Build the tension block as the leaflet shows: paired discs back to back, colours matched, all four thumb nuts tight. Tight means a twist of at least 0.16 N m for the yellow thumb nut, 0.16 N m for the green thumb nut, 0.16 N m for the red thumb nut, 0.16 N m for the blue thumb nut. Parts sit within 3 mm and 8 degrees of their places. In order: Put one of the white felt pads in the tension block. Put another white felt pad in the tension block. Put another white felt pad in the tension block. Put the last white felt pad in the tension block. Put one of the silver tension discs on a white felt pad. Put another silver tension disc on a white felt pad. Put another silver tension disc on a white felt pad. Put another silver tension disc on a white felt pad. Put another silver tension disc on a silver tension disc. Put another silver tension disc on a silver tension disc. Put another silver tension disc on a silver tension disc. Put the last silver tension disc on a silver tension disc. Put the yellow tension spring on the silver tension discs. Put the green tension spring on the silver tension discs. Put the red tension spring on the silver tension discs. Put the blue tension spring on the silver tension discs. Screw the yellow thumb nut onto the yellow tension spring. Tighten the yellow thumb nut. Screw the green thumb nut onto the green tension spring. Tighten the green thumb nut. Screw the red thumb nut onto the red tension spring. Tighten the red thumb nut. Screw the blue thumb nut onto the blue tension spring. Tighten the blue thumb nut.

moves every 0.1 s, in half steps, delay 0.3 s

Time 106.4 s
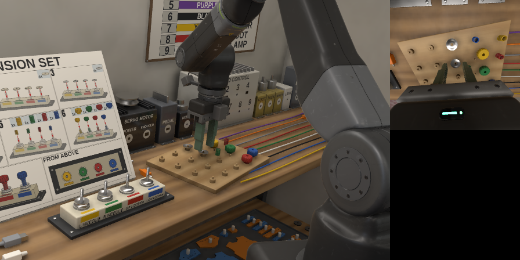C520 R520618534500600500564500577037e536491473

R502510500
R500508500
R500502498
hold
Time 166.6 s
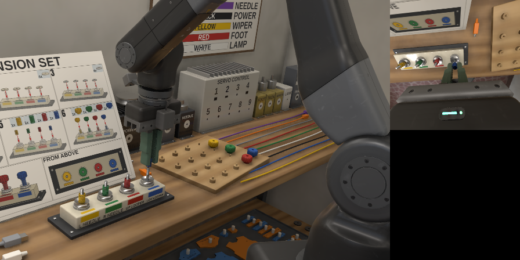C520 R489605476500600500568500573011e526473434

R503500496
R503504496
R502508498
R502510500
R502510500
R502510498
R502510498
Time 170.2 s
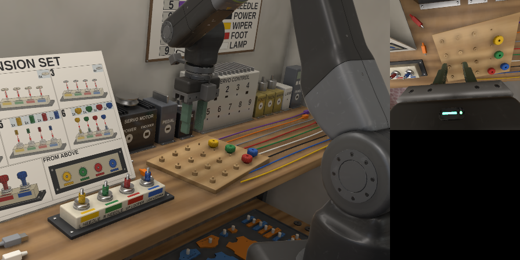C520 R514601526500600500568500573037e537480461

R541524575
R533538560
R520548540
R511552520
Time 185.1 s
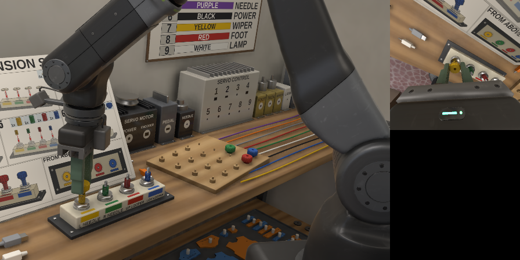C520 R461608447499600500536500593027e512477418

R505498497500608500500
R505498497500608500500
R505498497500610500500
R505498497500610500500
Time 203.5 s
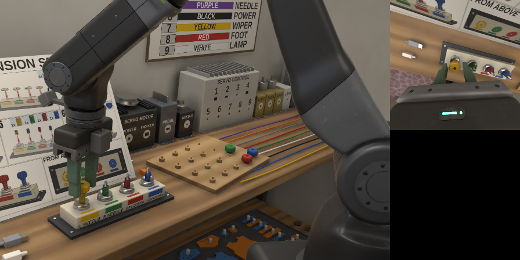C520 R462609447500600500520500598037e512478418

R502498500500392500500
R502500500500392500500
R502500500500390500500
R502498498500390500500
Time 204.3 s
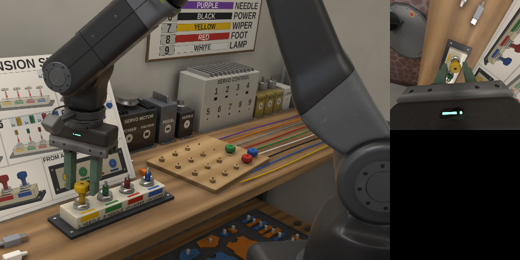C520 R462609447500600500400500509037e512478418

R502498500500390500500
R502498500500398502500
R502498500500436502500
R502498498500478500500
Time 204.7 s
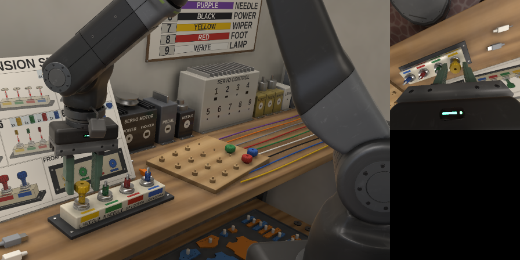C520 R462609447500600500426501432037e512478418

hold
R500500500500502500477
hold
R502498500500500500500
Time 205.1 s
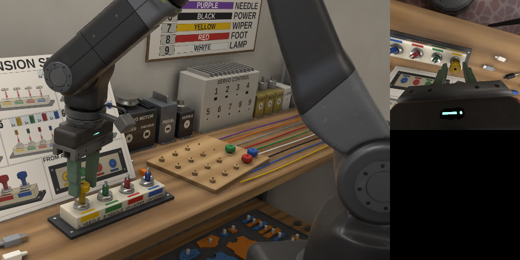C520 R462609447500600500458500409037e512478418

hold
hold
hold
R502498498500546500500
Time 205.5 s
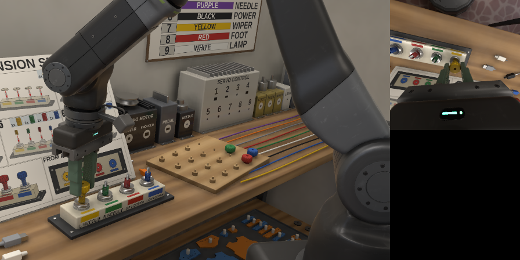C520 R461609447500600500458500409027e512478418

R502498498500594500500
R502498498500608500500
R502498498500608500500
R502498498500610500500
R502498500500610500500
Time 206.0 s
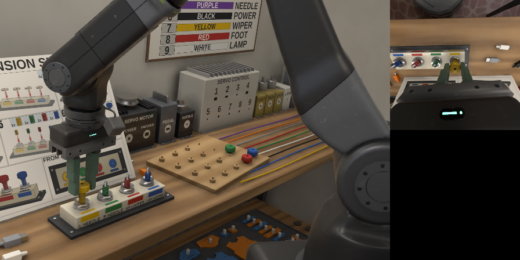C520 R461609447500600500422500437026e512478418

R504498501500610500500
R504498501500610500500
R504498499500608500500
R504498499500608500500
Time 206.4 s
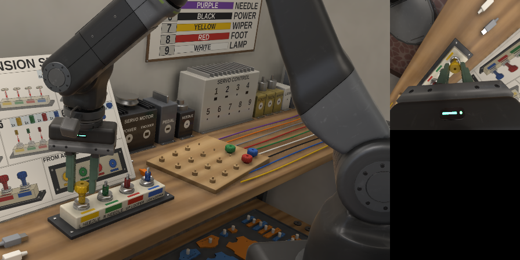C520 R461609447500600500401500516026e512478419

R504498499500610500500
R504498499500610500500
R504498499500610500500
R504498499500610500500
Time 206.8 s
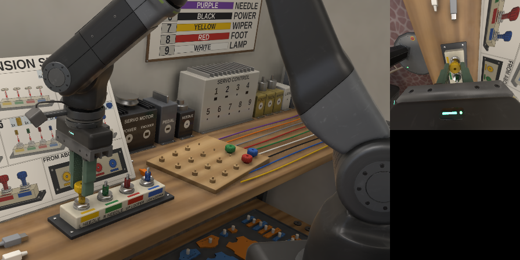C520 R461609447500600500445500584026e512478419

R504498499500610500500
R504498499500610500500
R504498499500608500500
R504498499500608500500
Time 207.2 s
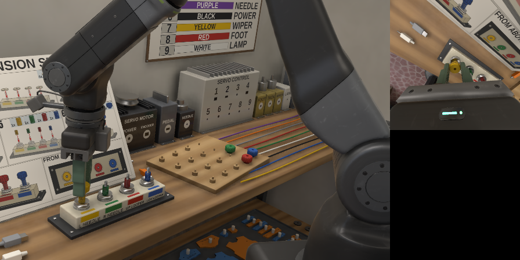C520 R461609447500600500526500597026e512478419

R504498499500610500500
R504498499500610500500
R504498499500610500500
R504498499500610500500
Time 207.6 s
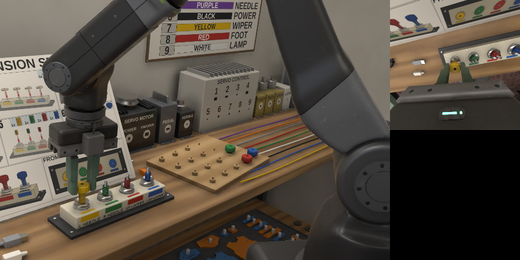C520 R461609447500600500589500546026e512478419

R502498498500610500500
R502498498500608500500
R502498498500608500500
R502498498500610500500
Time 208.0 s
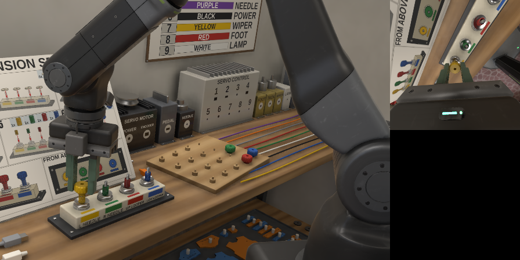C520 R461609447500600500593500464026e512478419

R502498498500610500500
R502498498500602500500
R502498498500562500500
R502498498500522500510
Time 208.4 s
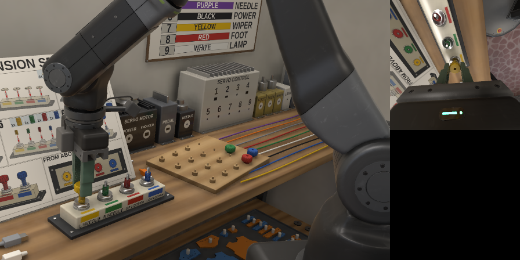C520 R461609447500600500536500407026e512478418

hold
hold
hold
hold
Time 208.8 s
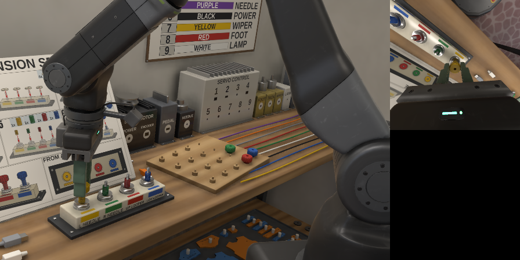C520 R461609447500600500498500400026e512478418

R502500500
R502500500500492500500
R502498500500454500500
R502498500500412500500
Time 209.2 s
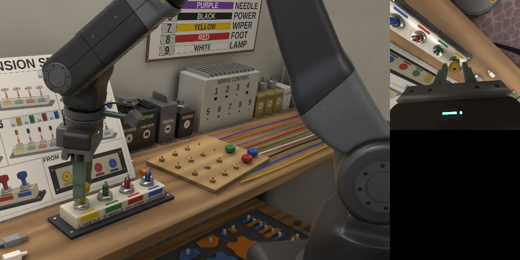C520 R461609447500600500499500400036e512478418

R502498500500394500500
R502500500500390500500
R502500500500390500500
R502498500500390500500
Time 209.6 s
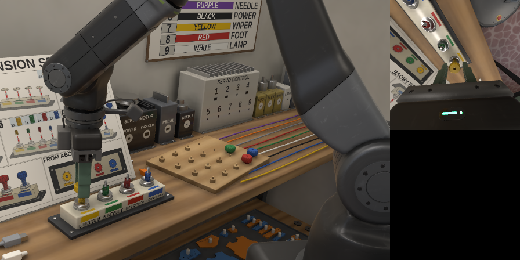C520 R461609447500600501551500414036e512478418

R502498500500390500500
R502498498500392500500
R502500498500392500500
R502498500500390500500
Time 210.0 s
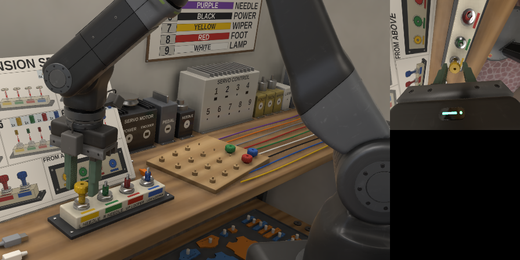C520 R461609447500600501598500481036e512478418

R502498500500390500500
R502498500500390500500
R502500500500390498500
R502500500500392498500
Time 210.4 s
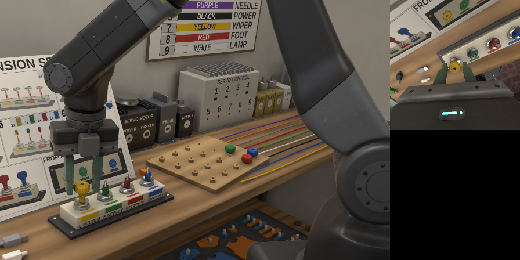C520 R462609447499600500573500568036e512478418

R502498498500392500500
R502498498500390500500
R502498500500390500500
R500500500500390500500
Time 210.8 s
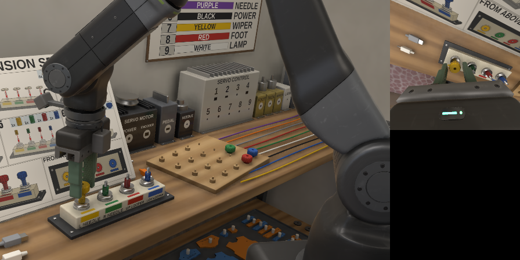C520 R462610447500600500509500600036e512478418

R502500500500390500500
R502498500500390500500
R502498500500392500500
R502498500500392500500
